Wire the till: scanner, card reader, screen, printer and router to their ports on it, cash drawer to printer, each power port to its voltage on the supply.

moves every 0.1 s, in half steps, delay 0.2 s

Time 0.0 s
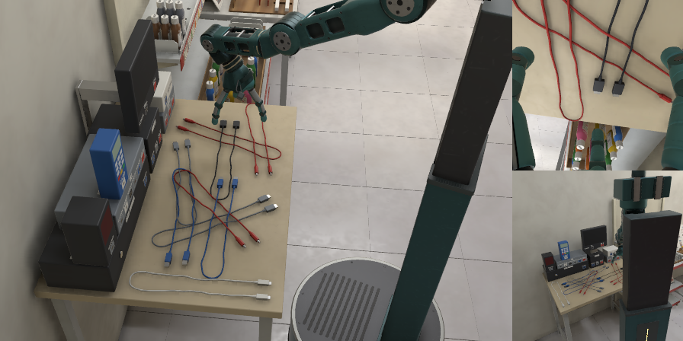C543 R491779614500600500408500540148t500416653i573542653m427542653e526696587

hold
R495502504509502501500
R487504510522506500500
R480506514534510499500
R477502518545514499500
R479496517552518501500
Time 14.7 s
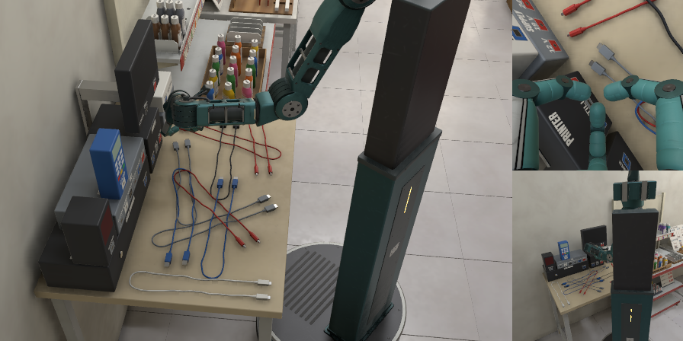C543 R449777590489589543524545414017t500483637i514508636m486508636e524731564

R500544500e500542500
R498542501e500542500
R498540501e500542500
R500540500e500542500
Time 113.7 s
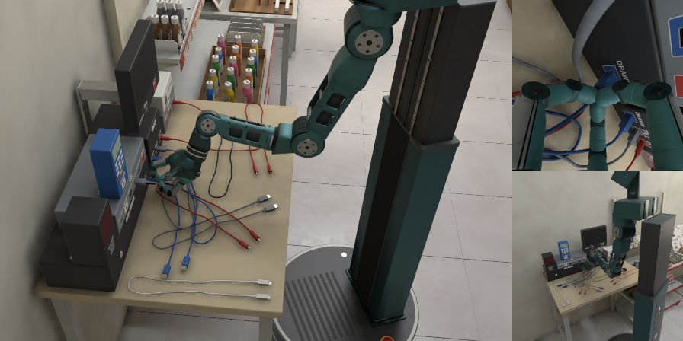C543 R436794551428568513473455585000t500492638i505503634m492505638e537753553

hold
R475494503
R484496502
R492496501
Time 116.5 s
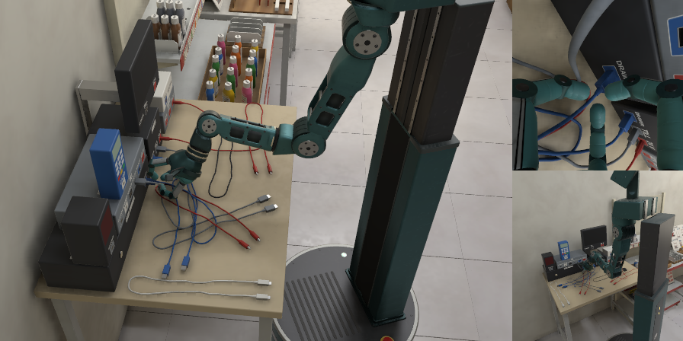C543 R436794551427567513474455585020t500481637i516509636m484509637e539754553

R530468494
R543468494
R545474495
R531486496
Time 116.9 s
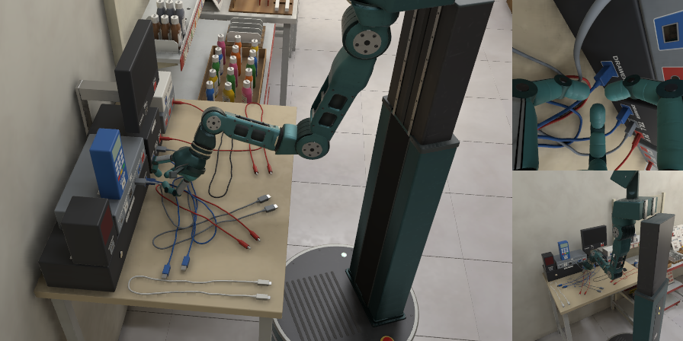C543 R440790550427567513474455585020t500481637i516509636m484509637e542755553

hold
R500502500
hold
hold
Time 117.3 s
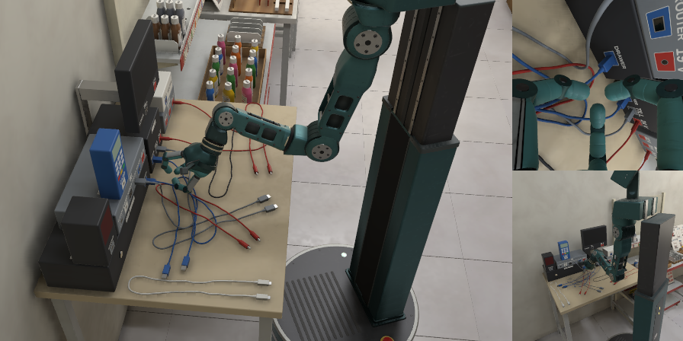C543 R446786549427567513474455585020t500481637i516509636m484509637e547756552

hold
R500496500
R500486500e500486500
R500470500e502470499
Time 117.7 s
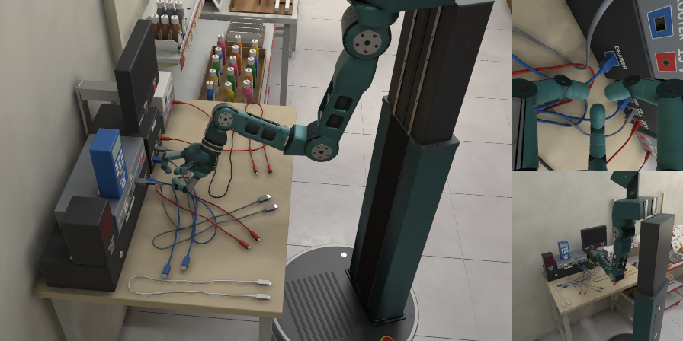C543 R446786549427567513474455585020t500481637i516509636m484509637e548756552

R500456500e502458499
R500448500e498456501
R500446500e498456501
R500452500e500456500
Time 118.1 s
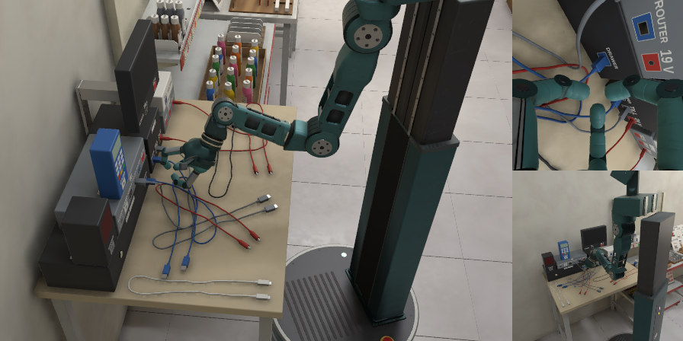C543 R446781549427567513474455585020t500481637i516509636m484509637e547751552

R500456500e500456500
R500458500e500456500
R500456500e500456500
R500456500e500456500
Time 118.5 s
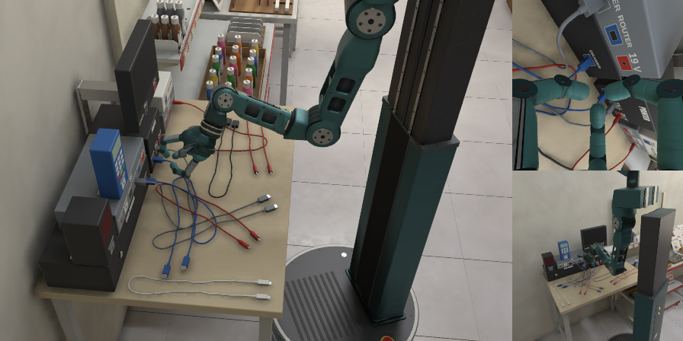C543 R446770549427567513474455585020t500481637i516509636m484509637e547742552

R500456500e500456500
R500458500e502456499
R500462500e502456499
R500472500e504458500
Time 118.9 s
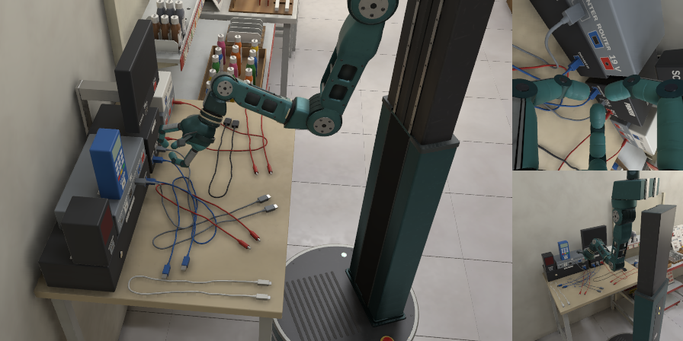C543 R446761549427567513474455585020t500481637i516509636m484509637e547733552

R500484500
R500496500
hold
hold
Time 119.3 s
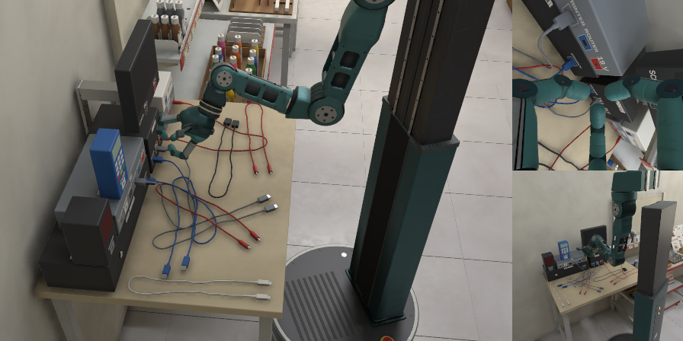C543 R446755549427567513474455585020t500481637i516509636m484509637e548725552

hold
R509506486504490499500t500501500i499500500m501499499
R519516471509478496500t500503498i497498498m504498497
R530526456515466494500t500502499i499499499m502499499
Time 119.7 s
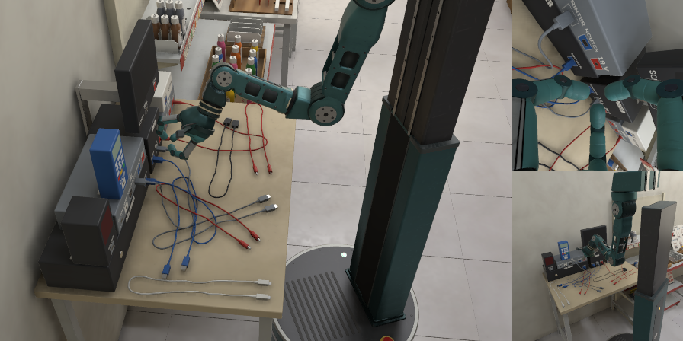C543 R446755549427567513474455585020t500481637i516509636m484509637e548725552

R539532446517456493500t500504498i495497497m505497497
R549538435519446493500t500506497i492495495m508495495
R555542428519438493500t500499502i501501502m499501502
R563544421520432492500t500497502
